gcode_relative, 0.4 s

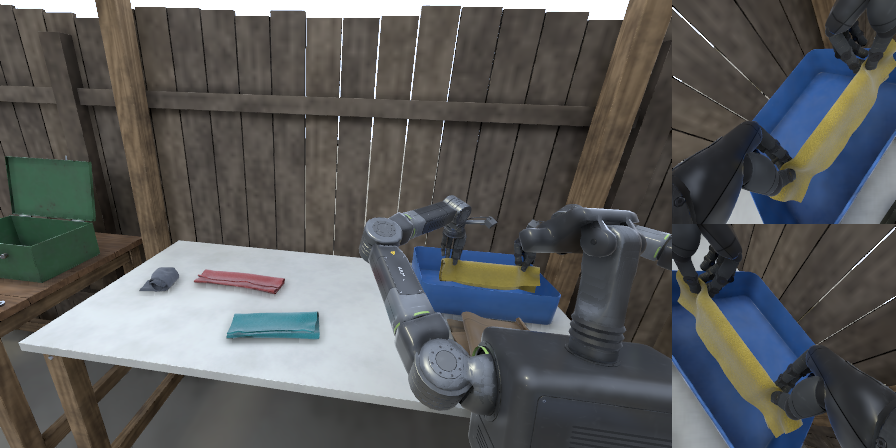R 639 -148 169, -8 0 -100, 93 35 -7, 1, tips 18 35 125, 22 53 127, 7 50 127, -12 47 122, -28 49 109. L 639 67 168, -8 0 -100, -93 36 7, 3, tips 16 -35 125, 20 -54 126, 5 -52 126, -12 -47 122, -28 -49 109. Base. Camera -367 363 641, 93 12 -35, 14 -99 4

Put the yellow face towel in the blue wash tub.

T1 G91 G1 X-4.3 Y-0.3 Z-39.1 A0.0 B4.0 C0.4 S0.0
T2 G91 G1 X-4.8 Y0.6 Z-38.9 A-0.1 B3.8 C0.0 S0.0
